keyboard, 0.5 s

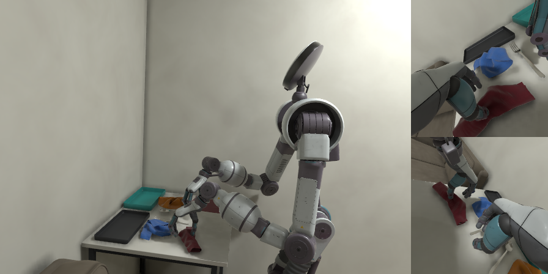R -26 602 1472, 0 100 0, -80 0 -60, 30, tips 21 33 153, 30 83 154, 5 83 154. L -66 655 1272, 0 100 0, 100 0 4, 58, tips 22 -17 153, 30 -95 155, 6 -96 155. Base. Camera 704, 1 14 99, 100 -6 0

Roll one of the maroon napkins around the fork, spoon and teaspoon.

L> d6 r33 s5 z8 thumb 0 3 0 index 0 -5 0 middle 0 -4 0
